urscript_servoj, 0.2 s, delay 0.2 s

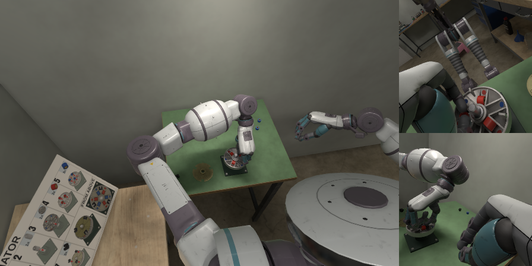R joints 51 76 -21 126 108 -46 -3, 564 -222 185, -8 50 -86, 75 60 28, 0, tips 20 51 152, 30 65 155, 6 64 154. L joints 105 30 -83 101 115 -100 -100, 561 23 76, 0 0 -100, 100 10 0, 0, tips 25 -42 133, 27 -71 136, 9 -55 83. Torso joints 427. Base. Camera 45 285 1029, 58 -8 -81, -13 -99 0
servoj([0.8833, 1.3279, -0.3735, 2.1981, 1.8855, -0.7982, -0.0459]) # right
rq_move(255) # right
set_thumb([0.020, 0.051, 0.152]) # right
set_index([0.030, 0.065, 0.155]) # right
set_middle([0.006, 0.064, 0.154]) # right
servoj([1.8328, 0.5192, -1.4477, 1.7646, 2.0147, -1.7501, -1.7416]) # left
rq_move(254) # left
set_thumb([0.025, -0.042, 0.133]) # left
set_index([0.027, -0.071, 0.136]) # left
set_middle([0.009, -0.055, 0.083]) # left
set_torso([0.427])
set_base([0.000, 0.000, 0.0000])

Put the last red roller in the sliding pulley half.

set_thumb([0.021, 0.053, 0.152]) # right
set_index([0.030, 0.063, 0.155]) # right
set_middle([0.006, 0.063, 0.154]) # right
servoj([1.8253, 0.5188, -1.4503, 1.7592, 2.0060, -1.7479, -1.7486]) # left
rq_move(255) # left
set_thumb([0.025, -0.046, 0.131]) # left
set_index([0.027, -0.067, 0.135]) # left
set_base([0.000, 0.000, -0.0003])
